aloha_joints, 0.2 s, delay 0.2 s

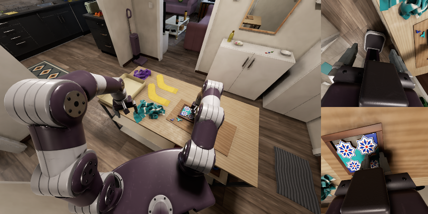R joints 38 63 17 71 0 30 10, 430 -474 56, 0 1 -100, -74 -67 0, 29. L joints -20 16 10 106 0 48 20, 409 62 333, 0 0 -100, 0 -100 0, 94. Torso joints 770. Base. Camera 13 -24 877, 57 -17 -81, -29 -96 0
[-0.346, 0.279, 0.179, 1.846, 0.000, 0.838, 0.346, 1.00, 0.659, 1.093, 0.301, 1.235, 0.008, 0.516, 0.174, 0.31, 0.770, 0.000, 0.000, 0.000]

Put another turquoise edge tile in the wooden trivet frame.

[-0.346, 0.279, 0.179, 1.846, 0.000, 0.838, 0.346, 1.00, 0.658, 1.112, 0.302, 1.222, 0.007, 0.508, 0.177, 0.27, 0.770, 0.000, 0.000, 0.000]
